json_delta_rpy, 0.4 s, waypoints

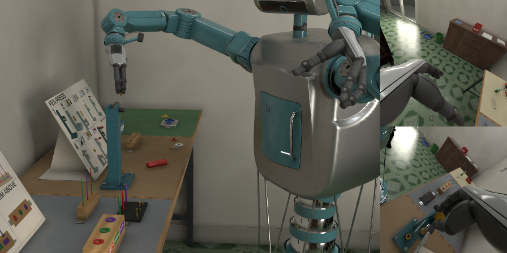R 494 -359 309, -2 -2 -100, 33 95 -2, 17, tips 16 29 124, 24 61 126, 7 61 125. L 347 428 441, 78 -1 -62, 25 -91 33, 96, tips 15 12 123, 21 -106 124, 4 -106 125. Base. Camera 1010 1256 628, -41 -88 -25, -91 42 0

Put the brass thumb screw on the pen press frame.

{"right": {"position": {"x": 28.5, "y": 43.4, "z": -6.7}, "rotation": {"roll": 0.4, "pitch": -0.5, "yaw": 9.2}, "grip": 0.02, "thumb": {"thumb_x": 1.8, "thumb_y": 17.9, "thumb_z": -5.8}, "index": {"index_x": -1.8, "index_y": -10.4, "index_z": -3.4}, "middle": {"middle_x": -0.6, "middle_y": -9.3, "middle_z": -3.9}}, "left": {"position": {"x": 0.0, "y": -0.1, "z": 0.3}, "rotation": {"roll": -0.1, "pitch": -0.1, "yaw": 0.0}}, "base": {"forward": 0.1, "left": -0.1, "turn_left": 0.0}}
